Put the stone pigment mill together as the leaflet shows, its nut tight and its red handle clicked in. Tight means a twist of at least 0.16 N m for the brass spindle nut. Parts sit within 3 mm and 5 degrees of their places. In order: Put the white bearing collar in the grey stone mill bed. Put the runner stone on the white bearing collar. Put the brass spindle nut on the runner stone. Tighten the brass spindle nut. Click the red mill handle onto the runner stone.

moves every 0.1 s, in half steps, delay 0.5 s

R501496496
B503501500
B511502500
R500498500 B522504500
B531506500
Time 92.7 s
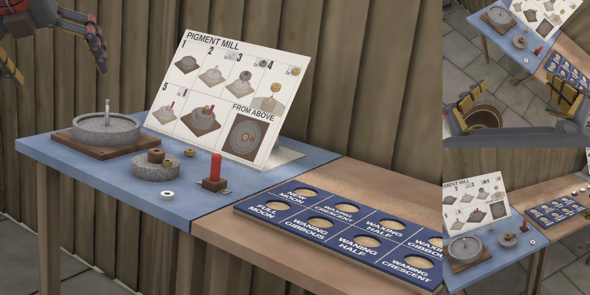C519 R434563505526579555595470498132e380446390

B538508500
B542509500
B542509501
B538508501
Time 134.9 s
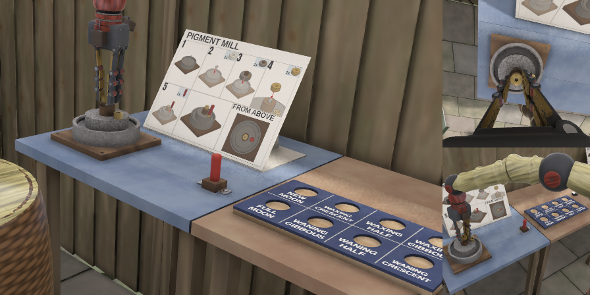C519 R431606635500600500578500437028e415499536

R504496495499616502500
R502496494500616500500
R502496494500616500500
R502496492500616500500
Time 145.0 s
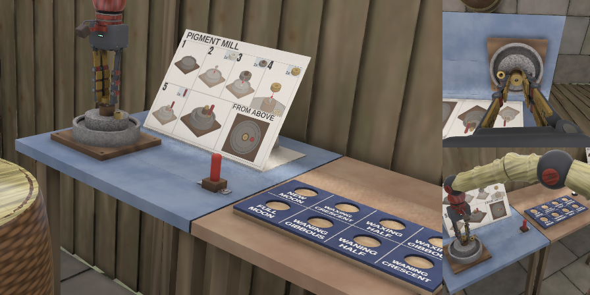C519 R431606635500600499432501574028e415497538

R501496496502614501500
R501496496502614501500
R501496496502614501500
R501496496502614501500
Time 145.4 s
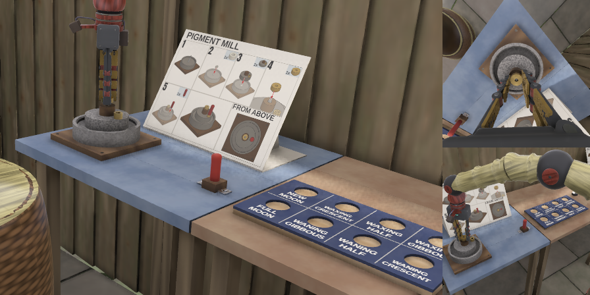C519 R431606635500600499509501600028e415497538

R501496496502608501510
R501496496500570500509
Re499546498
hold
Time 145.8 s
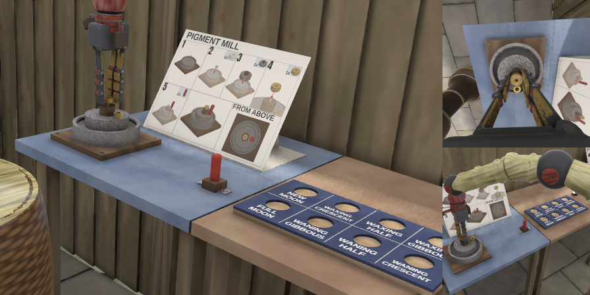C519 R431606635500600500579501561028e415497538

Re499544498
Re499544498
hold
Re498538499
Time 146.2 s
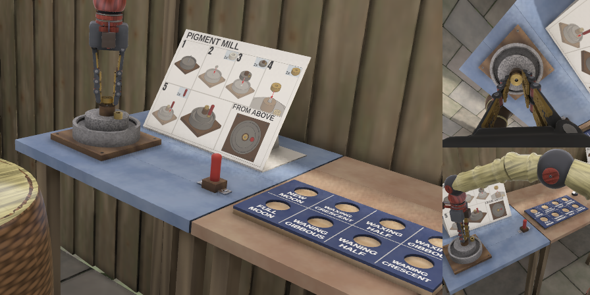C519 R431606635500600500599500514029e415496538

Re498538499
Re498538499
Re498538499
Re498538499
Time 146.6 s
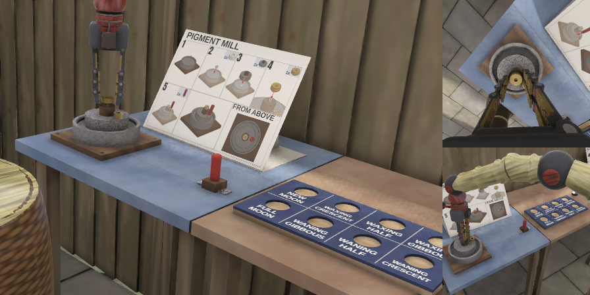C519 R431606635500600500599500515037e415497537

Re498538499
R501496496500492500500
R501496496500456500500
R501496496500414500500
R499496496500390500500
R499496496502386499500
R499496496502386499500
R501494496500386500500
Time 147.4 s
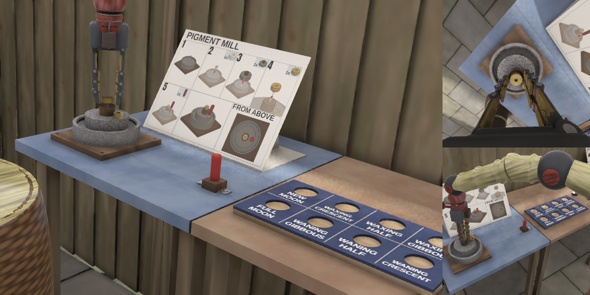C519 R431606635500600500596500527037e415497537

R501496498498386499500
R501498498500386500500
R501496496500386500500
R502494494500386500500
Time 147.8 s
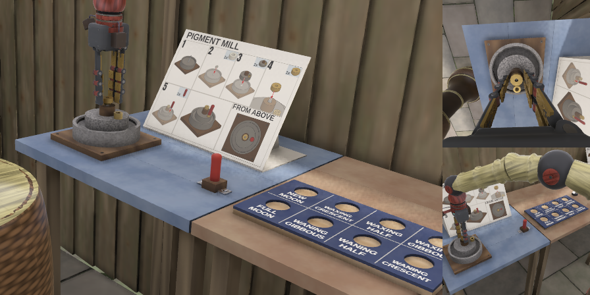C519 R431606635500600500548500588037e415497537

R501494496501384498500
R501496496501384498500
R499496498500386500500
R501496496500386500500
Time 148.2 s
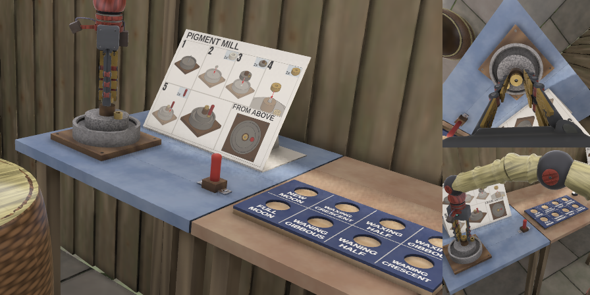C519 R431607635500600500468500595037e415497538

R501496496500386500500
R501496496500386500500
R499496498500386500500
R501496498501386498500
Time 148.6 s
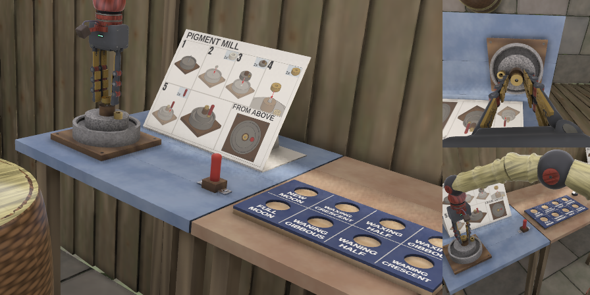C519 R431606635500600500409500541037e415497538

R501496496501386498500
R499496496500386500500
R501496496500386500500
R501496496500384500500
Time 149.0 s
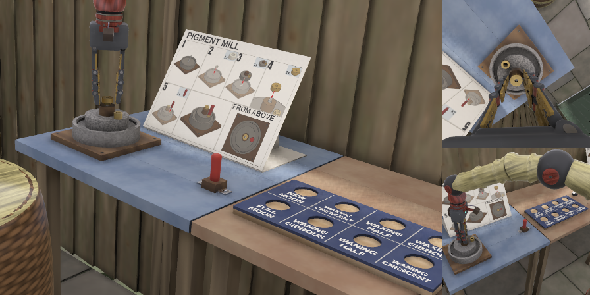C519 R431606635500600499408500461037e415497538

R501496496500384500500
R499496496502386501500
R499496496502386501500
R501496496501386498500
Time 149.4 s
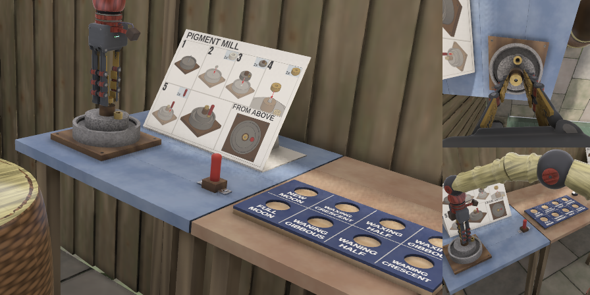C519 R431606635500600500466500406037e415497538

R501494498501386498500
R501496498500394500500
R501496496500432500500
R501496496500472500500
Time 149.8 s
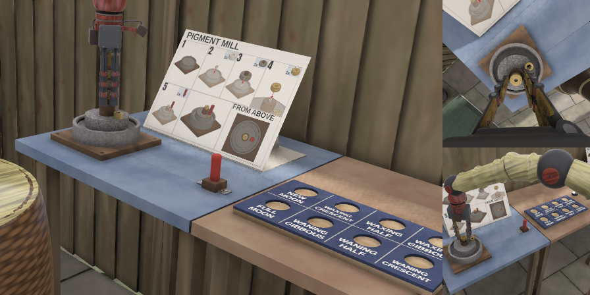C519 R431607635500600500546500411037e415496538

Re501522504
R499496496502500501463
hold
hold
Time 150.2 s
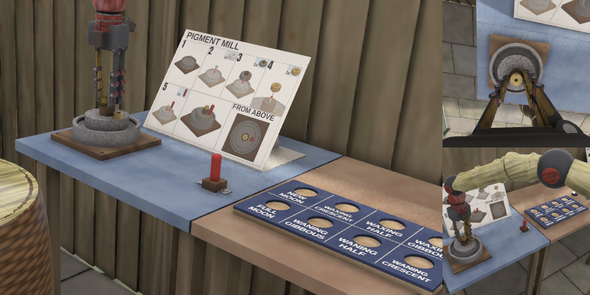C519 R431606635500600500592500461037e415496538

hold
hold
hold
hold
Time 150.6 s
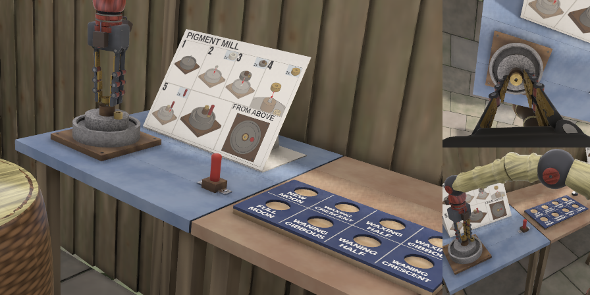C519 R431606635500600500593500463037e415496537

hold
hold
hold
hold
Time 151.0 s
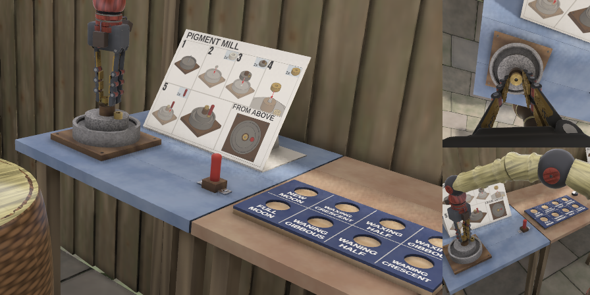C519 R431606635500600500593500463029e415496537

hold
R503496497500546500500
R503496497500592500500
R503496497500614500500
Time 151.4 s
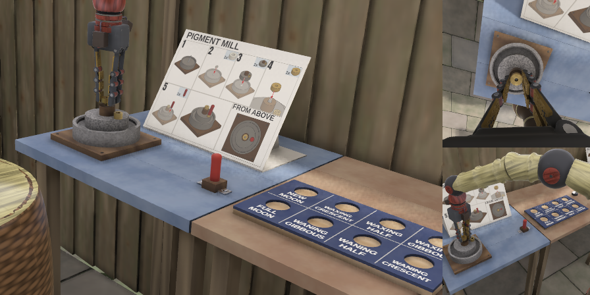C519 R431606635500600500593500463028e415496537

R503496497500614500500
R503496497499616502500
R504496495499616502500
R504496495500616500500
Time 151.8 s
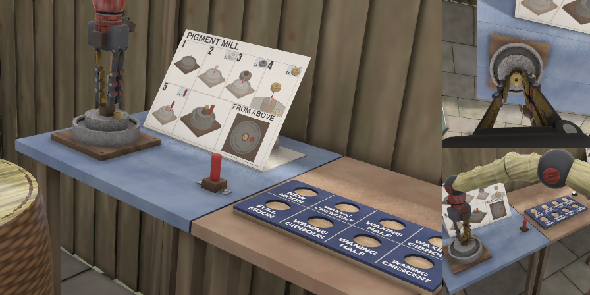C519 R431606635500600500577500437028e415496537

R502496494500616500500
R502496494500616500500
R502496494500616500500
R502496492500616500500
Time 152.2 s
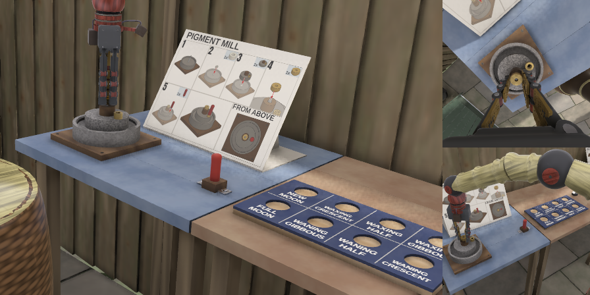C519 R431606635500600500507500400028e415496538

R502496492500616500500
R502496492500616500500
R502496492500616500500
R500496492499616502500
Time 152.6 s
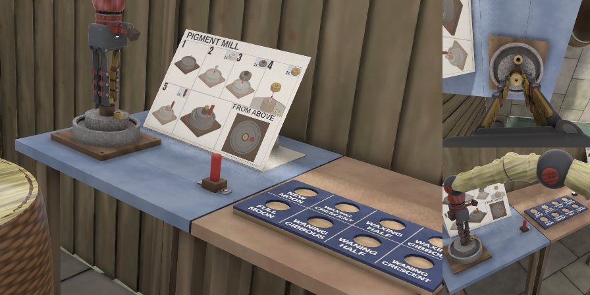C519 R431607635500600500432500427028e415496538

R500496494499616502500
R500496494499616502500
R500496494501616502500
R500496494501616502500
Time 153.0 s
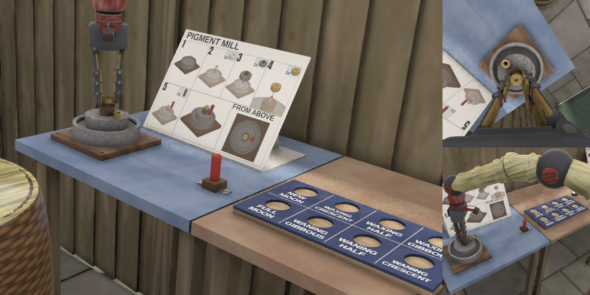C519 R431607635500600500400500501027e415496538

R500496494499616502500
R499496496499616502500
R499496496500616500500
R499496496502616501500
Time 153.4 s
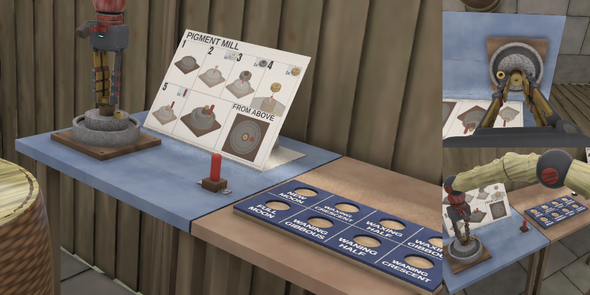C519 R431607635500600500432500574027e415496538

R499496496501614502500
R499496496501614502500
R499496496502614501500
R499496498500616500500
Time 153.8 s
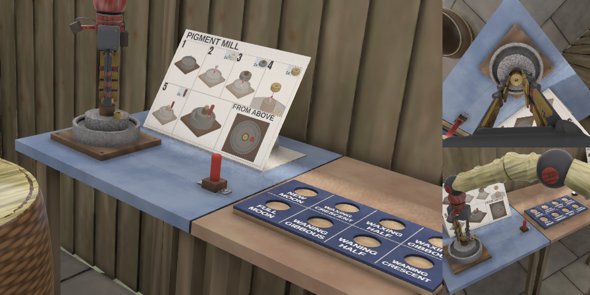C519 R431607635500600500509500600027e415496538

R501496498500608500510
R501496498500568500509
R501494496502526501500
R501494496e503526505
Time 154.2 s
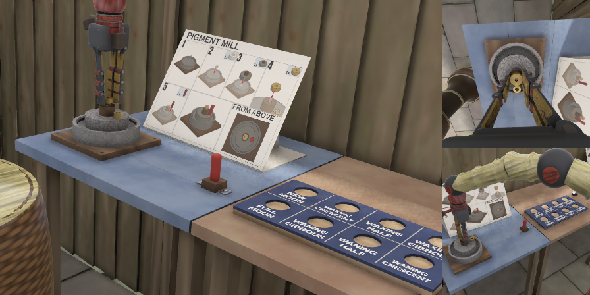C519 R431607635500600500579500562027e415496538

R501494496500500500500
hold
hold
hold
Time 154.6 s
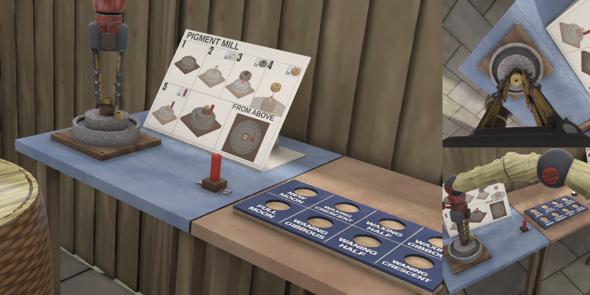C519 R431607635500600500599500515034e415496538

hold
R501496496500454500500
R501496496500408500500
R499496496500388500500
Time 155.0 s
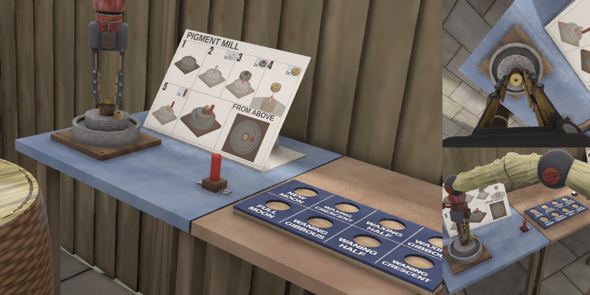C519 R431607635500600500599500515037e415497538

R499496496500386500500
R499496496500386500500
R501496496500386500500
R501496496500386500500
R501496496500384500500
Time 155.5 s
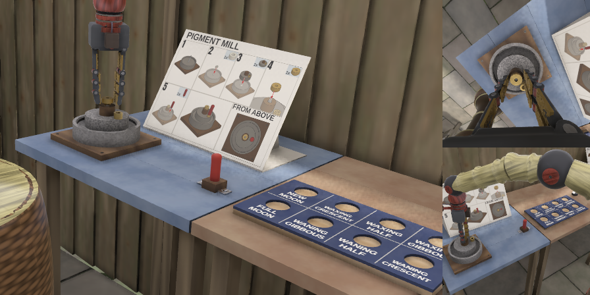C519 R431607635500600500585500553037e415497538

R501496496500384500500
R501496496500386500500
R501496496500386500500
R501496496501386498500
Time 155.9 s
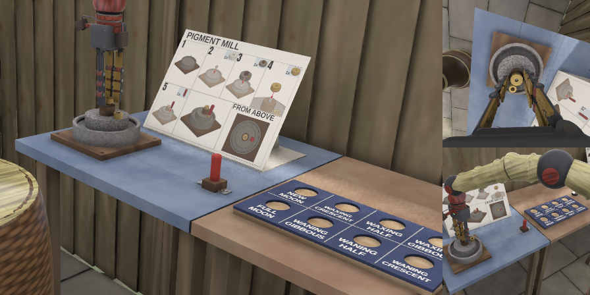C519 R431607635500600500519500598037e415497538

R501496496501386498500
R499496496500386500500
R499496498500386500500
R501496498500386500500
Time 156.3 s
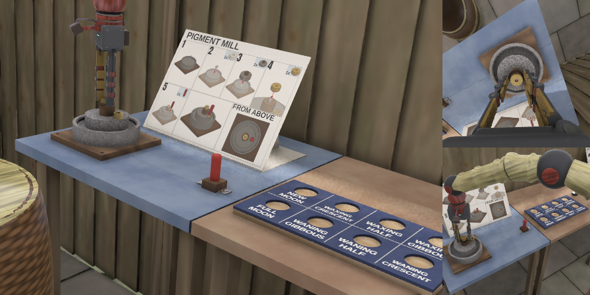C519 R431607635500600499441500580037e415497538

R501496498500386500500
R501496496500386500500
R501496496501386498500
R501494496502384499500
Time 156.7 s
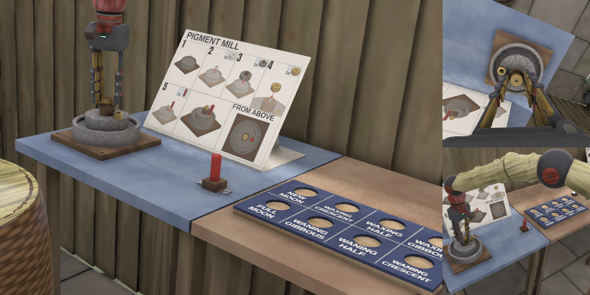C519 R431607635500600499401500511037e415496538

R499494496500384500500
R501496496500386500500
R501498498500386500500
R501496498500386500500
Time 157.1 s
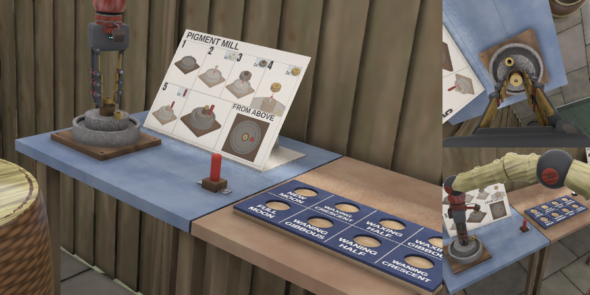C519 R431607635500600499424500435037e415496538

R501494496500386500500
R499494496502386499500
R499496496502386499500
R499496496500392500500
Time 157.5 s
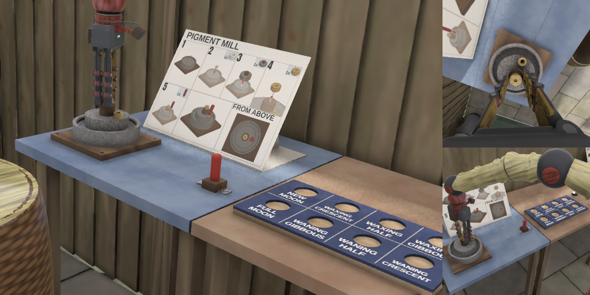C519 R431607635500600500496500400037e415496538

R501496496500430500500
Re500532506
hold
R501496496500500500463
